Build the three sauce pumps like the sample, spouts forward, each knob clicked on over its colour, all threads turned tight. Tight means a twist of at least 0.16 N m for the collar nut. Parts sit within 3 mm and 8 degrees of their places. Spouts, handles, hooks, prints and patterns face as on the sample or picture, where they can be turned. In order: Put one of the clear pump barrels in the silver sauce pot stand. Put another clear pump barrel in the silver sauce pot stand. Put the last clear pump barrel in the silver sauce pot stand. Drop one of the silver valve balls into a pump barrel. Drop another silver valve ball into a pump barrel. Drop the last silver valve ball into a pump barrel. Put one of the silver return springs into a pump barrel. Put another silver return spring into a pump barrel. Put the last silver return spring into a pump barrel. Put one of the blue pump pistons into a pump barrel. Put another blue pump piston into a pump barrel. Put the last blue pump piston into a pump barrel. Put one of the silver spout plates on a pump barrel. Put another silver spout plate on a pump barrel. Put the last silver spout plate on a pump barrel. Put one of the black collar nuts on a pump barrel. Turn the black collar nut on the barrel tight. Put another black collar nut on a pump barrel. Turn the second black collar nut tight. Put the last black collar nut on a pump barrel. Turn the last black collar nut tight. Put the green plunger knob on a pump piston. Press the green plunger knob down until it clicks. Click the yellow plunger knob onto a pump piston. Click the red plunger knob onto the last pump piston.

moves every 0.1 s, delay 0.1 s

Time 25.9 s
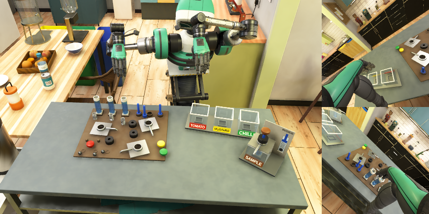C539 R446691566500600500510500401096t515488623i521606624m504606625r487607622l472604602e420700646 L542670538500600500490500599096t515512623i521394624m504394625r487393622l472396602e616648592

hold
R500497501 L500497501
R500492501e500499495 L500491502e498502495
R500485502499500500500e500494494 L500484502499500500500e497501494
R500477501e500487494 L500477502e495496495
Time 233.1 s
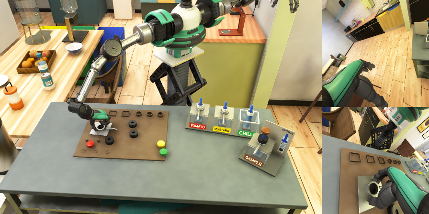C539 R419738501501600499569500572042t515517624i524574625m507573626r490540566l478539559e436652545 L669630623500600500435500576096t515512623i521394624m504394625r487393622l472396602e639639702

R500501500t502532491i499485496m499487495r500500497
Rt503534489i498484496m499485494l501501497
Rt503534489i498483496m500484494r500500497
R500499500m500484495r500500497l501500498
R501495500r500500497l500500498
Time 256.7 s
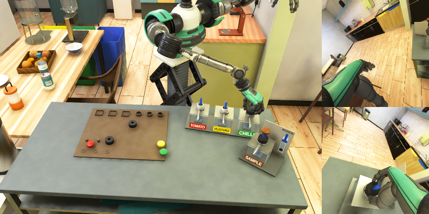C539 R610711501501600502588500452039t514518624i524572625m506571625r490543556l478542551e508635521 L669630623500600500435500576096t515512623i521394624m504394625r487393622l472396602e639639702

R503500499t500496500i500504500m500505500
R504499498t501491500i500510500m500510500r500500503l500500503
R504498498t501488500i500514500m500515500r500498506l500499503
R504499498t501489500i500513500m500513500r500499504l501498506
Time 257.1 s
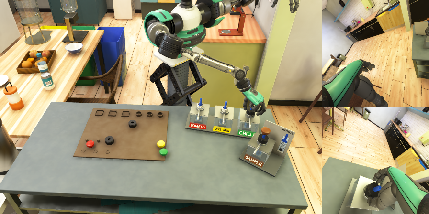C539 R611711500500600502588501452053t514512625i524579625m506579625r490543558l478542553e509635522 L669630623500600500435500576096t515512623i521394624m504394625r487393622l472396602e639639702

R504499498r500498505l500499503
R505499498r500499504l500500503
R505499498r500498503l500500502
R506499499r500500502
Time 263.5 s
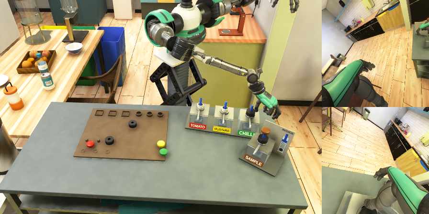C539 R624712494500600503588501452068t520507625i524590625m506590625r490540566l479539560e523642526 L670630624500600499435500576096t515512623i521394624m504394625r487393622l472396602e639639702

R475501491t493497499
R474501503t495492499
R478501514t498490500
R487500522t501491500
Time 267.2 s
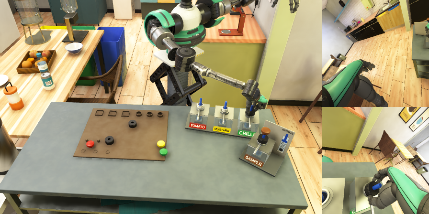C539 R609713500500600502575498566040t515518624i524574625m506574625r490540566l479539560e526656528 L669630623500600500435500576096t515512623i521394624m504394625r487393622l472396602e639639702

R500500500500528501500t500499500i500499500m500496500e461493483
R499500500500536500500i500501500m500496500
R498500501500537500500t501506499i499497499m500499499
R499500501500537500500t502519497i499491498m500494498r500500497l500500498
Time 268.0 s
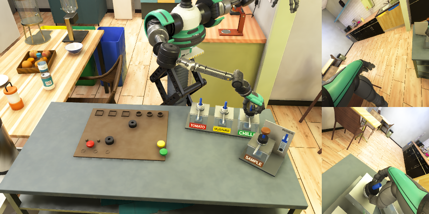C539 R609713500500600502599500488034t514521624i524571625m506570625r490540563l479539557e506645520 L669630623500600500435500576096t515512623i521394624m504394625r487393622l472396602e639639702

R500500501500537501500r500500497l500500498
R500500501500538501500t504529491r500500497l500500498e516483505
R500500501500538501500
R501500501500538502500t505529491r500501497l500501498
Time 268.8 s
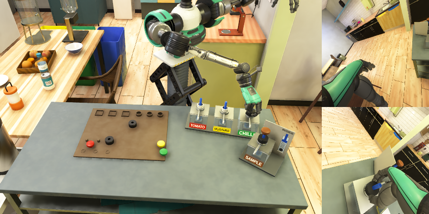C539 R609713500501600502541501409034t513521624i524570625m507570625r490541557l479541553e518634524 L669630623500600500435501576096t515512623i521394624m504394625r487393622l472396602e639639702

R501500501500537501500e531505515
R500500501501529501500t510530491m499485495r499501499
R500500502501520502500
R500500500500492500500t516529492r499502499
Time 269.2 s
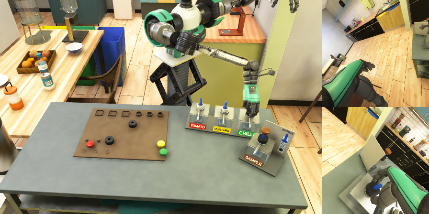C539 R609713500501600502494502400033t507522623i525569625m507571625r490542556l478542551e529636529 L669630623500600500435500576096t515512623i521394624m504394625r487393622l472396602e639639702

hold
Rt518530491
hold
hold
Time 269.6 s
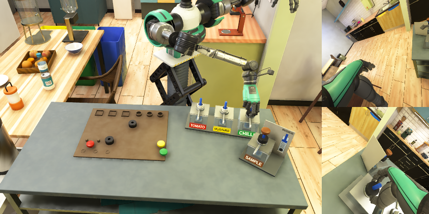C539 R609713500502600501502501400034t511521624i525570625m506570625r490543556l478542551e527636528 L669630623500600500435501576096t515512623i521394624m504394625r487393622l472396602e639639702

Rt508517497i498491498m499492498
R500501500t501502500i500499500m500499500
Rt500499500i500501500m500501500
R500500501t501499500i500502500m500501500
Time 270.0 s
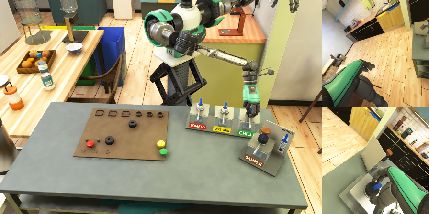C539 R609713500501600501502501400036t510520624i526570626m506570625r490543556l478542551e527636528 L669630623500600500435500576096t515512623i521394624m504394625r487393622l472396602e639639702

R500499501500501500500t501499500i500502500m500502500
R500498500t501498500i500503500m500502500
R500492500500500500500t503493500i499508500m500508500r500499502l500499501
R499485499500498500500t504489500i499512500m500513500r500498506l501498505
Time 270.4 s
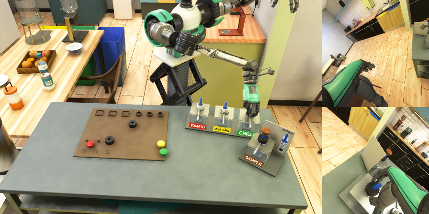C539 R609713500501600501501501400041t510518624i526574626m506573625r490543556l478542551e527636528 L669630623500600500435500576096t515512623i521394624m504394625r487393622l472396602e639639702

R495473498500494500500t504489500i499512500m500513500r500499504l500499504
R487466494500490500500r501497504l500499503e476479493
R472467488500485500500r501498504l501498503e457478488
R457477482500481500500t501500501i499501500e438484485
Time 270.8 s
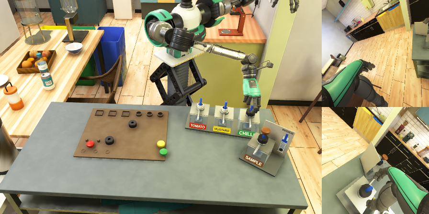C539 R606702499501600501511501401066t515506624i524587626m506587625r490540561l478540555e521631527 L669630623500600500435500576096t515512623i521394624m504394625r487393622l472396602e639639702

R446489480500478500500r500500502l501499503e428493486
R442499481500477500500t500501500r499500502e427502491
R442507483500476500500e426510497
R443511486500476500500r500501501l500501501e428517503
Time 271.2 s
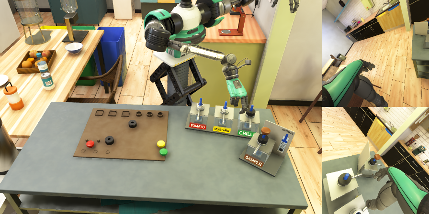C539 R585698491501600501541500409066t515507625i524587626m506587625r490539565l479538559e495627521 L669630623500600500435500576096t515512623i521394624m504394625r487393622l472396602e639639702

R443513488500476500500r500501501e430524509
R442514489500477500500
R441515491500477500500
R441515494500477500500
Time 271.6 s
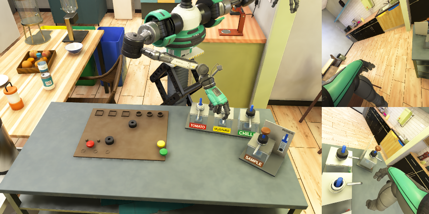C539 R561703486501600500569500427066t515507624i524587626m506587625r490540566l479539559e466636525 L669630623500600500435500576096t515512623i521394624m504394625r487393622l472396602e639639702

R441515496499477500500
R441515498499476500500
R441515501499476500500
R441515503500476501500
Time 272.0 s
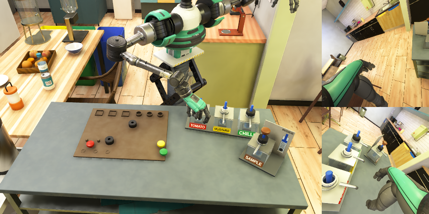C539 R537709484501600500588499453066t515507624i524587626m506587625r490540566l479539559e446645536 L669630623500600499435500576096t515512623i521394624m504394625r487393622l472396602e639639702

R441515505500476501500
R442515508500476501500
R442516511499476501500
R443516513499476501500
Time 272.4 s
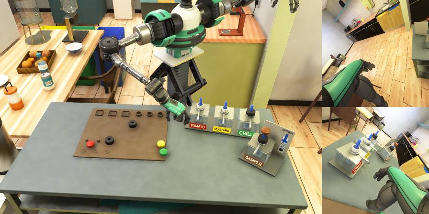C539 R514715487501600499599499484066t515507624i524587626m506587625r490540566l479539559e434652548 L669630623500600500435500576096t515512623i521394624m504394625r487393622l472396602e639639702

R443515515500476501500
R443515517500475501500
R444515520500475502500
R445515522500476502500
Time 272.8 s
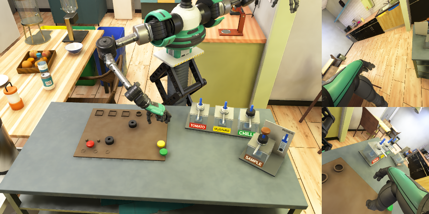C539 R491722493502600498598499517066t515507624i524587626m506587625r490540566l479539559e429655557 L669630623500600500435500576096t515512623i521394624m504394625r487393622l472396602e639639702

R445515524501477502500e493508518
R446515525501479502500e493506519
R452514525500484502500e493504519
R459512522501490502500e494502517
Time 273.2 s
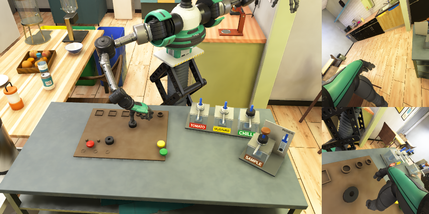C539 R469728503501600497589500545066t515507624i524587626m506587625r490540566l479539559e426658565 L669630623500600500435500576096t515512623i521394624m504394625r487393622l472396602e639639702

R473511514501495501500e497502510
R487510507
R496507502
R499504501
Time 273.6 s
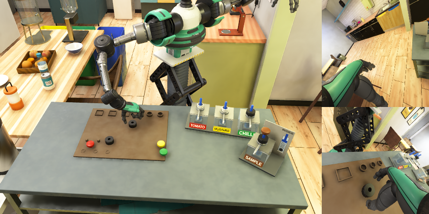C539 R459732508501600498586500551066t515507624i524587626m506587625r490540566l479539559e424659570 L669630624500600500435500576096t515512623i521394624m504394625r487393622l472396602e639639702

R500501500
hold
hold
R500504500500499501500t500503500i500499500m500497500
R500509500t500506500i500497500m500495500
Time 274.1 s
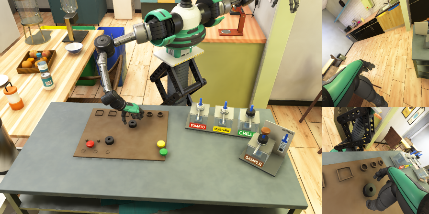C539 R459733508500600498586501551066t515507624i524587626m506587625r490540566l479539559e424659570 L669630623500600500435500576096t515512623i521394624m504394625r487393622l472396602e639639702

R500512500500499501500m500495500
R500511500t500505500i500496500m500495500
R500509500t500504500i500496500m500495500
R500505500t500504500i500496500m500495500
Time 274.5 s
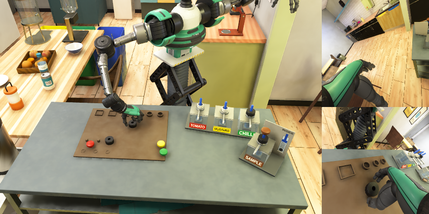C539 R459738508499600498585502552054t515513624i523583626m506581625r490540566l479539559e424659568 L669630623500600500435500576096t515512623i521394624m504394625r487393622l472396602e639639702

Rt500504500i500496500m500495500
Rt500504500i500495500m500495500
R500500500t500504500i500495500m500495500
Rt500504500i500494500m500495500
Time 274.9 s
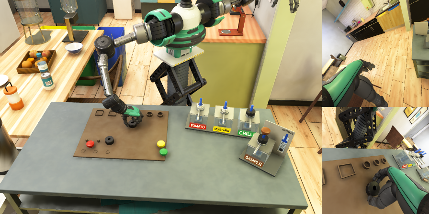C539 R459739508499600498585502552044t515518624i523578626m506575625r490540566l479539559e425659567 L669630623500600500435500576096t515512623i521394624m504394625r487393622l472396602e639639702

Rt500504500i500494500m500495500
Rt500499500i500494500m500499500
Ri500493500
Rt500508499i500496499m500496499r500500499
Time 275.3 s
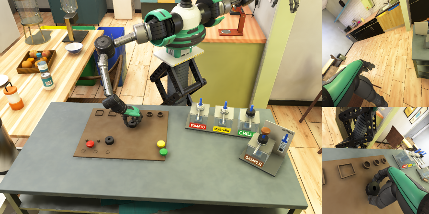C539 R459739508499600498585502552039t515518625i524572626m506572626r490540566l479539559e425659567 L669630623500600500435500576096t515512623i521394624m504394625r487393622l472396602e639639702

R500499500t501516497i499495498m500493497r500500497l500500497
R501493500t501513498i500498498m500495498l501500497
R504485500500499500500t501512498i499495499r500500497
R518476500500497500500t501513498i499494499m500494499r500500497l501501497
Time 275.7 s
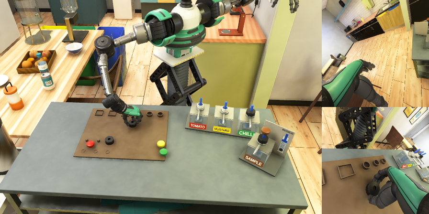C539 R459738508499600498585502552036t515520624i524571625m506571625r490540564l479539557e425659568 L669630623500600500435500576096t515512623i521394624m504394625r487393622l472396602e639639702

R533470500500494500500t501514497i499493499m500493498
R546468500500492500500t501515497i499492498m500492498r500500497
R552469499500490500500r500501497l500500498e507497481
R555471499501489500500t501516497l500500498
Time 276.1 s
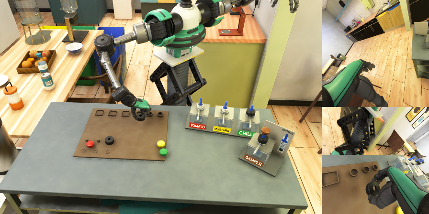C539 R473725508499600498580502559036t515520624i524571625m506571625r490540560l479540554e425657566 L669630624500600500435500576096t515512623i521394624m504394625r487393622l472396602e639639702

R556472499501488500500r500501497l500500498
R557473499501489499500l500501498
R558474500500489499500r500501498
R558474500500489500500t502518496i499491498m500491497l500501499
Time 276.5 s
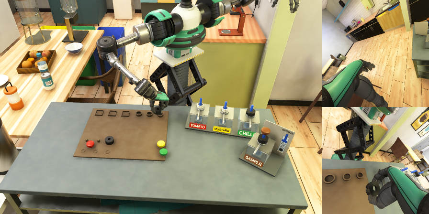C539 R496714508499600499570501572036t515520624i524571625m506570625r490541557l479541551e430653554 L669630623500600500435500576096t515512623i521394624m504394625r487393622l472396602e639639702

R558475500500489500500t502520495i499490498m500490497r499501499
R558476499500489500500r499501499l500501500
R558477499500489499500
R558477499500489499500
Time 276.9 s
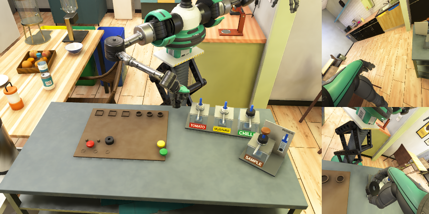C539 R520704508499600498557502582035t515521624i524571625m506570625r490542556l478542551e443646538 L669630623500600500435500576096t515512623i521394624m504394625r487393622l472396602e639639702

R558478499500489500500e549478471
R559479499500489500500e554476474
R559480499500489500500
R560483500500488499500
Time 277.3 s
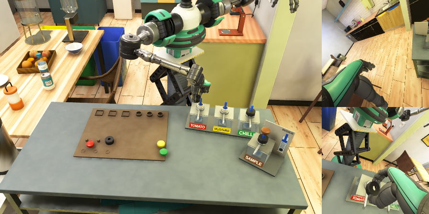C539 R544695508499600499544501590035t515521624i524571625m506570625r490543556l478542551e463637526 L669630623500600500435500576096t515512623i521394624m504394625r487393622l472396602e639639702

R561486500500488499500
R560493499499490500500
R556501500499491500500e563499498
R543514500499494499500e550504500
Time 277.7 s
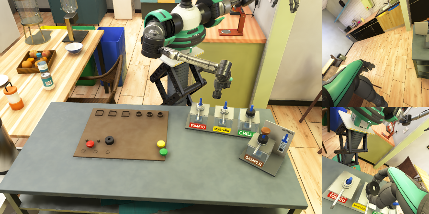C539 R569691508499600499529501596035t515521624i524571625m506570625r490543556l478542551e489634520 L669630623500600500435500576096t515512623i521394624m504394625r487393622l472396602e639639702

R527524500500496499500
R512524499
R502519499
R499511499
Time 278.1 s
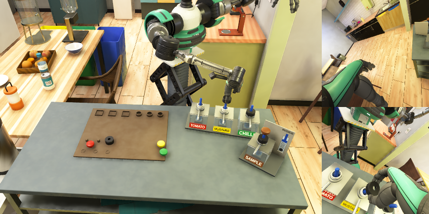C539 R579699508500600499524501597035t516521624i524571625m506570625r490543556l478542551e505637520 L669630623500600500435500576096t515512623i521394624m504394625r487393622l472396602e639639702

R499506500499500500500
hold
hold
hold
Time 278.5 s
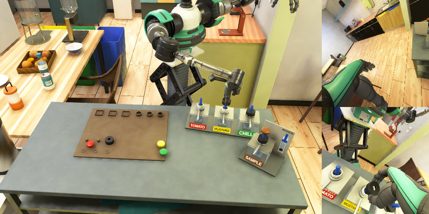C539 R579701508500600499524501597035t516521624i524571625m506570625r490543556l478542551e505639520 L669630623500600500435500576096t515512623i521394624m504394625r487393622l472396602e639639702

hold
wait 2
R499500500501500499500
R497500500501500496500
R497501500501500496500
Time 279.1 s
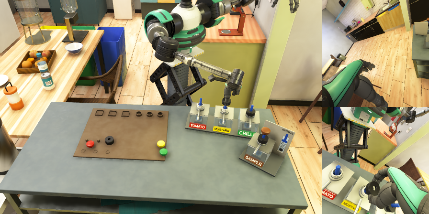C539 R579701508501600499524501597035t516521624i524571625m506570625r490543556l478542551e504639520 L669630623500600500435500576096t515512623i521394624m504394625r487393622l472396602e639639702

R498503500
R500505500
R500506500
R500506500
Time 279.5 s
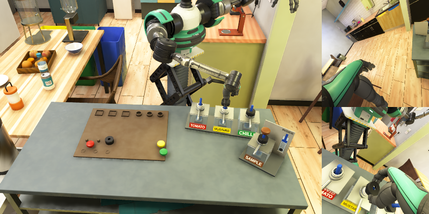C539 R578703508504600500524499597035t516521624i524571625m506570625r490543556l478542551e502640520 L669630623500600500435500576096t515512623i521394624m504394625r487393622l472396602e639639702

R500506500
R500506500
R500506501
R500506500
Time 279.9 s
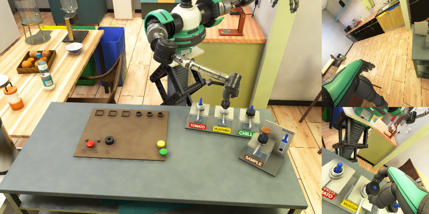C539 R578705508504600500524499597035t515521624i524571625m506570625r490543556l478542551e503641520 L669630623500600500435500576096t515512623i521394624m504394625r487393622l472396602e639639702

R500506500
R500506500
R500505500
R500505500
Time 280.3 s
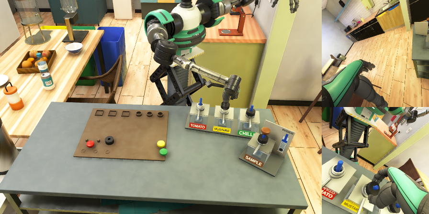C539 R579708508503600500524499597035t515521624i524571625m506570625r490543556l478542551e503642520 L669630623500600500435500576096t515512623i521394624m504394625r487393622l472396602e639639702

R500505500e502500500
R500506500e501498501
R500505500
R499503500
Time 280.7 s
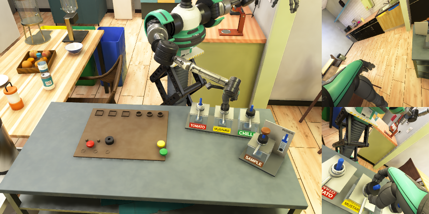C539 R579711508504600500524499597035t515521624i524571625m506570625r490543556l478542551e504643520 L669630623500600500435500576096t515512623i521394624m504394625r487393622l472396602e639639702

hold
hold
R500500500
hold
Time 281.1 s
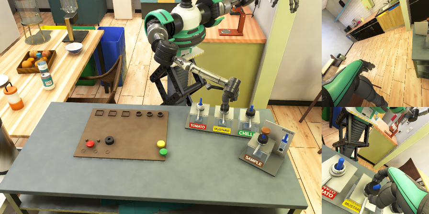C539 R578711508504600500524499597035t516521624i524571625m506571625r490543556l478542551e504643520 L669630623500600500435500576096t515512623i521394624m504394625r487393622l472396602e639639702

R500500500500502500500
R500500500501515500500
R500501500501530500500
R499501500502539500500
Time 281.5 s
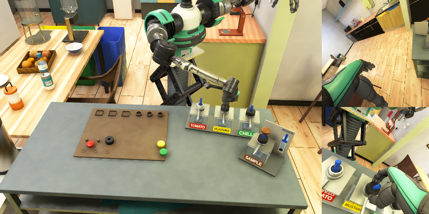C539 R579711508503600500537499593035t515521624i524571625m506571625r490543556l478542551e502643520 L669630623500600500435500576096t515512623i521394624m504394625r487393622l472396602e639639702

R498501501502541499500
R498501501502542499500
R499501501502540500500
R500501501501527500500
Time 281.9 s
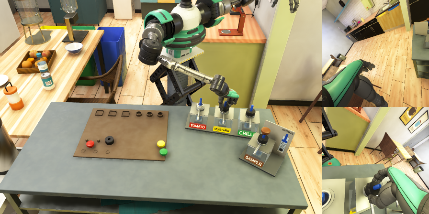C539 R578711508504600500581497558035t515521624i524571625m506571625r490543556l478542551e486641519 L669630623500600500435500576096t515512623i521394624m504394625r487393622l472396602e639639702

R500501501501512499500
hold
Rt504520496m499489496
R500500500500500500500
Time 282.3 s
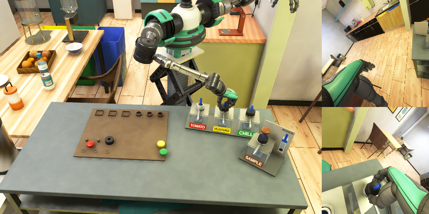C539 R578711508504600500590496543035t515521624i524571625m506571625r490543556l478542551e480640520 L669630623500600500435500576096t515512623i521394624m504394625r487393622l472396602e639639702

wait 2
R500501501t502516496i499492498m500492497
Rt500506499i500497499m500497499
Rt500499500i500501500m500501500
Rt500499500i500501500m500501500
R501500501t500499500i500502500m500502500
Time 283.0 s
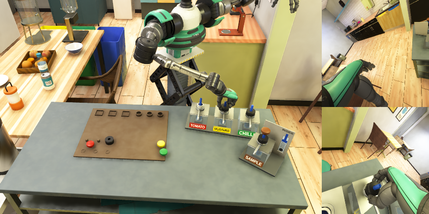C539 R578711508504600500590497543038t516519624i524573625m505571625r490543556l478542551e480640520 L669630623500600500435500576096t515512623i521394624m504394625r487393622l472396602e639639702

R502500501t500498500i500502500m500502500
R503499501t500495500i500505500m500506500r500500501l500500501
R504499502t500490500i500510500m500511500r500500503l501498503
R504499502t500486500i500514500m500515500r500499504l501497504
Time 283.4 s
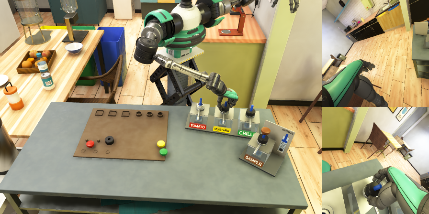C539 R579711508504600500590496543046t516515624i524576625m506576625r490543556l478542551e481640520 L669630623500600500435500576096t515512623i521394624m504394625r487393622l472396602e639639702

R504499503t500490500i500512500m501512500r500498506l500499503
R505499503r500499504l500500502
R506498503r500501503l500500502
R506499503m500501500r500500502
